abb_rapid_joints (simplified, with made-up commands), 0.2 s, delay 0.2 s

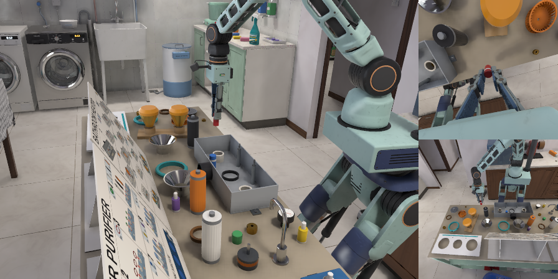R joints 6 39 -43 103 33 51 -71, 417 -306 919, 1 -1 -100, 12 -99 1, 19. Torso joints 352. Base. Camera 663 894 1361, -17 -90 -41, -98 17 2
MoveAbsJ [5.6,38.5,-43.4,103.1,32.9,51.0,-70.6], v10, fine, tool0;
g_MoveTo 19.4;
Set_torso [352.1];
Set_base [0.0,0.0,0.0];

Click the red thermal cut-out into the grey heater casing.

MoveAbsJ [-9.4,30.5,-48.5,109.2,28.3,52.7,-59.9], v300, fine, tool0;
g_MoveTo 9.6;
